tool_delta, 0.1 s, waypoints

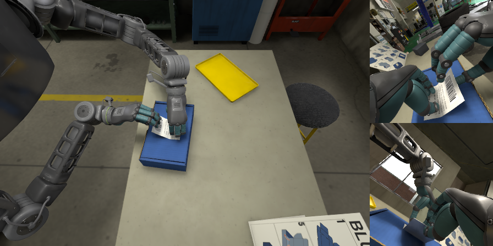R -115 525 312, 80 59 -10, 59 -81 -6, 24, tips 15 25 124, 21 64 126, 4 64 125, -12 65 122. L -54 571 307, -8 100 -5, -14 4 99, 24, tips 15 -27 125, 21 -64 125, 4 -68 126, -12 -65 122. Base. Camera 667, -2 87 50, 100 2 0

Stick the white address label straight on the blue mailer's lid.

R474490470512498501493t499507499i500500500m500499500r500500500 L509503497500500500504t499503500i500500500m500501500r500500500 B500500500
